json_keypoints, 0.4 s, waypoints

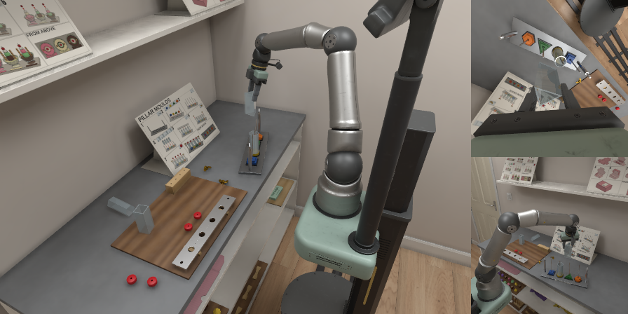R 483 -298 1107, 18 19 -97, -71 71 1, 46. Camera -29 874 1671, 38 -73 -57, -90 -43 -5
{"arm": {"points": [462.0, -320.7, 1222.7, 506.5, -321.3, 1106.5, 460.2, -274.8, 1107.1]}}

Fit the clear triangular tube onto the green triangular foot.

{"arm": {"points": [456.7, -343.7, 1209.9, 497.6, -340.8, 1093.7, 458.3, -301.5, 1094.2]}}
